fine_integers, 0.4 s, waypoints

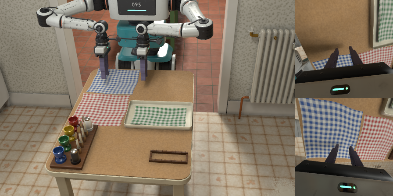R 349 -156 66, 19 1 -98, 98 0 19, 44. L 347 57 66, 17 0 -98, 98 0 17, 45. Base. Camera 1868 350 1017, -80 -15 -58, -15 99 -5
34858,-15552,6639,21253,21283,2100,4383,34712,5734,6642,21354,21265,1868,4453,0,0,0

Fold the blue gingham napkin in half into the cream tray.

30398,-21398,5159,22196,22085,127,4783,30381,-81,5211,22282,22049,55,4853,-16,0,0
